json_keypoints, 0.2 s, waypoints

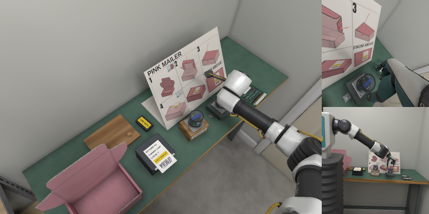R 371 -657 953, 0 0 -100, 36 -93 0, 47, tips 15 4 124, 15 89 126, 6 43 74, -10 40 66, -21 39 60. Base. Camera 163 -41 1738, 38 -39 -84, -70 -71 1
{"arm": {"points": [370.9, -657.3, 1073.3, 359.4, -625.9, 953.3, 383.3, -688.7, 953.4], "thumb": [15.3, 4.1, 124.5], "index": [15.1, 89.4, 125.7], "middle": [6.3, 43.2, 73.9], "ring": [-9.6, 39.9, 66.3], "little": [-21.3, 39.3, 59.7]}, "base": [0.0, 0.0, 0.000]}

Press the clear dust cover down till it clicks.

{"arm": {"points": [370.9, -657.5, 1108.6, 365.3, -624.5, 988.6, 377.3, -690.4, 988.6], "thumb": [15.4, 4.4, 124.5], "index": [15.2, 90.0, 125.6], "middle": [6.3, 43.2, 74.0], "ring": [-9.6, 39.8, 66.3], "little": [-20.7, 39.4, 59.0]}}
